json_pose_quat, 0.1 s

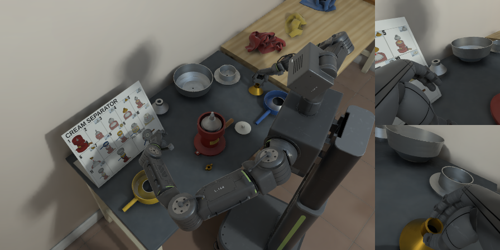R 344 -482 828, 9 43 -90, 100 -6 7, 20, tips 13 23 104, 20 56 105, 5 57 106, -9 34 52, -17 33 47. L 524 142 941, -23 -56 -79, -81 56 -17, 56, tips 12 -5 105, 20 -74 105, 6 -74 106, -9 -34 55, -18 -33 50. Base. Camera 45 787 2117, 30 -52 -80, -86 -50 0
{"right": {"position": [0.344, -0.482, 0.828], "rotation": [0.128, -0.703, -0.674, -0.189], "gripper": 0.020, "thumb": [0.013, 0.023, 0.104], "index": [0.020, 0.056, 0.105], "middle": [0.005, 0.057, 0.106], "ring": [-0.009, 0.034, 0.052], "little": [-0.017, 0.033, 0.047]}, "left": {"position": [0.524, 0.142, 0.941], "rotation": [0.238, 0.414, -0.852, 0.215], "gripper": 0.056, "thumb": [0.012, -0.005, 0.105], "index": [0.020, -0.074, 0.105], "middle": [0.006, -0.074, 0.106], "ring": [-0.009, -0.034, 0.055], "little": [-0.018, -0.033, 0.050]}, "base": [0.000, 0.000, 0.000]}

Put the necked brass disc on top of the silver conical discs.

{"right": {"position": [0.346, -0.478, 0.861], "rotation": [0.129, -0.700, -0.677, -0.188], "gripper": 0.005, "thumb": [0.014, 0.041, 0.099], "index": [0.019, 0.048, 0.102], "middle": [0.005, 0.046, 0.102], "ring": [-0.009, 0.034, 0.051]}, "left": {"rotation": [0.237, 0.414, -0.852, 0.215], "gripper": 0.055, "thumb": [0.012, -0.006, 0.105], "middle": [0.006, -0.073, 0.106], "little": [-0.017, -0.033, 0.050]}}
